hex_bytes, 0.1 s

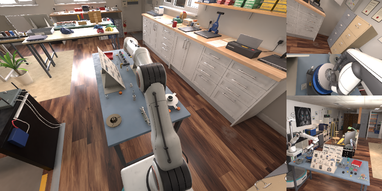R 52 533 708, 1 100 -1, 93 -1 -36, 4, tips 25 49 154, 25 85 157, 9 62 103, -14 58 93, -31 56 85. Base. Head -22 45. Camera 689, 0 71 71, 100 0 0

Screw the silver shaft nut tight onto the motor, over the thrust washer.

803806802801803630F918008008008008008008007FE811800800800800800800800800800800800
